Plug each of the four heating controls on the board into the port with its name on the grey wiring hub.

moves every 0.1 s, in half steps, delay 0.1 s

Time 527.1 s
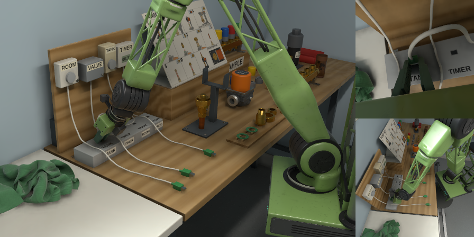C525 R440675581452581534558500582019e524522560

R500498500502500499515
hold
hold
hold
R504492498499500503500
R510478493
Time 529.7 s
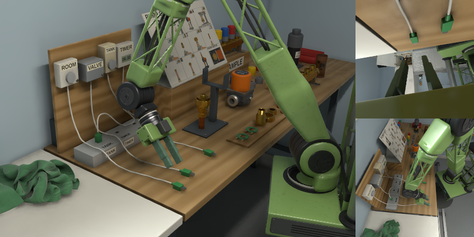C525 R508670530555567451561508579034e522523562

R509530496500498485500
R502516499
hold
hold
hold
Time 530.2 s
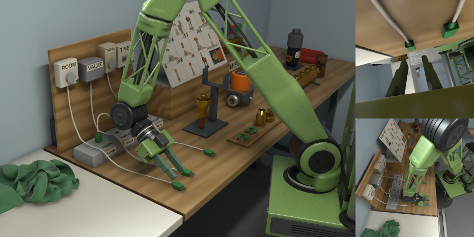C525 R510676530565559452559500580034e511531561

hold
R501514497
R500528496
R500534496
R501530497
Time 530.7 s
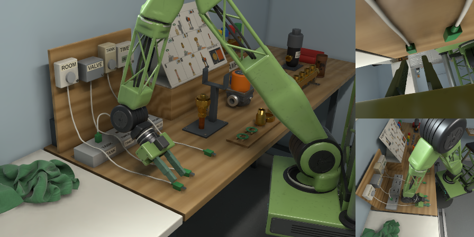C525 R510679529565559452559500580034e508533560

R502526499
R502520499500500500466
R502512499
hold
hold
